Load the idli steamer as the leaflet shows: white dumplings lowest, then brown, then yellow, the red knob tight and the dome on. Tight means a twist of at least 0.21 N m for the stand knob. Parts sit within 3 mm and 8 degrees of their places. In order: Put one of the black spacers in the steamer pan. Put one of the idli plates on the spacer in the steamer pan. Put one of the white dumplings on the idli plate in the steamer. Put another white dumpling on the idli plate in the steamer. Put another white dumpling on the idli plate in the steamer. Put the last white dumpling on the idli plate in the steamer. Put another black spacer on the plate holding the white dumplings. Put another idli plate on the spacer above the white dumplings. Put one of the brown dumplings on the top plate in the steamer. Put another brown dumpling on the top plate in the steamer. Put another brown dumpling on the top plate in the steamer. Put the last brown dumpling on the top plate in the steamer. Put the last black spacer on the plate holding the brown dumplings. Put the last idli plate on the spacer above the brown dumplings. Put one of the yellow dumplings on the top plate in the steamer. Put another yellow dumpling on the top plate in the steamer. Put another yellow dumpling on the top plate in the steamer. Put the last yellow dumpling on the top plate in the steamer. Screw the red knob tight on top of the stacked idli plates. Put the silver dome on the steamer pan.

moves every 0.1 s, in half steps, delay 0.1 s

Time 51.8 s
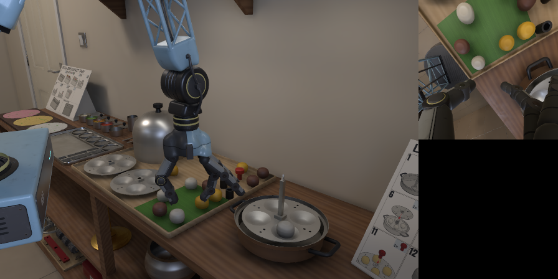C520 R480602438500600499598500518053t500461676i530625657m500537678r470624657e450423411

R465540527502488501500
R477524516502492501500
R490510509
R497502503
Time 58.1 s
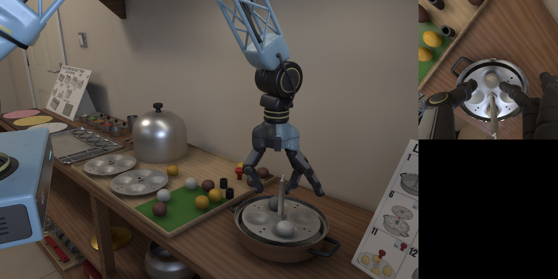C520 R533596446501600501600499493051t500462676i530615665m500536678r470616664e468435411

R407500577499464502500i500507494r500506495
R403504578498464500500
R403506576500462500500i500501499r500501498
R405508578500462502500i500505496r500503498
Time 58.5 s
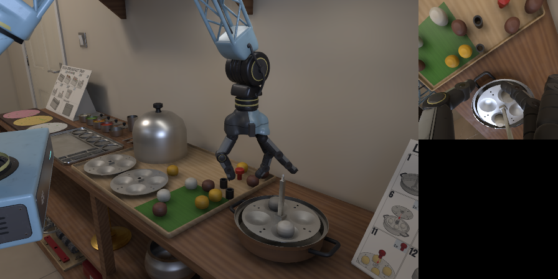C520 R517595459501600500599499515054t500460676i530621660m500538678r470623659e462433417

R407514575500464502500i500505496r500504496
R409522575500466502500r500503497
R410534572500466500500
R416544569500468500500
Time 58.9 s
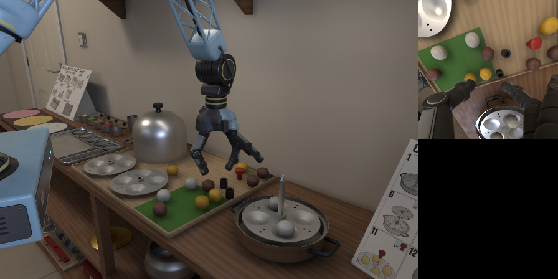C520 R498598474500600500592500539054t500460676i530624657m500538678r470625657e456433425

R427548558500472500500
R441546547500478502500
R462534531500484502500
R478522520502490500500
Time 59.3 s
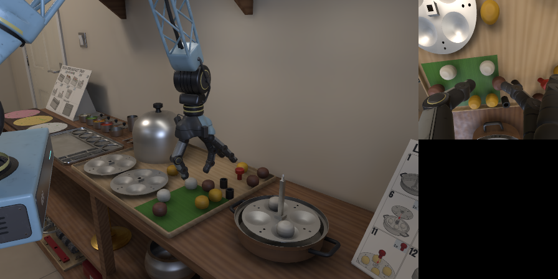C520 R482608487500600499581500558054t500460676i530623658m500538678r470625657e454439438

R490510509502496500500
hold
hold
hold
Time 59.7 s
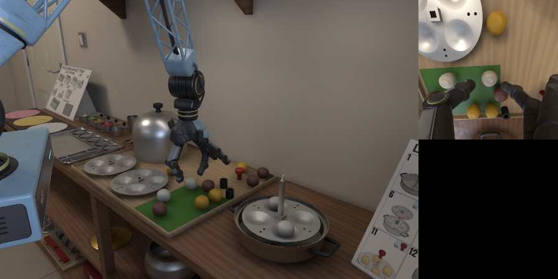C520 R480610489500600500580500560054t500460676i530623658m500538678r470625657e454440439

hold
R502508501t500504500m500496500
R503516503t500506500m500494500
R503526505
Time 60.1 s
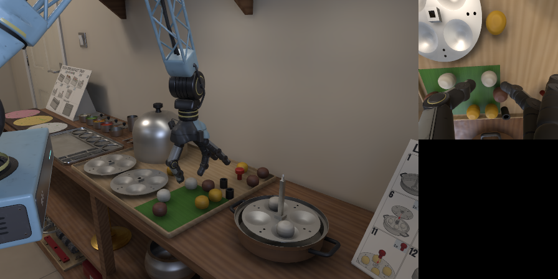C520 R480611489500600500580500560051t500462676i530623658m500536678r470625657e454440439

R501528506t500506500m500494500
R500524502t500506500m500494500
R500514500t500506500m500494500
R500504500t500506500m500494500
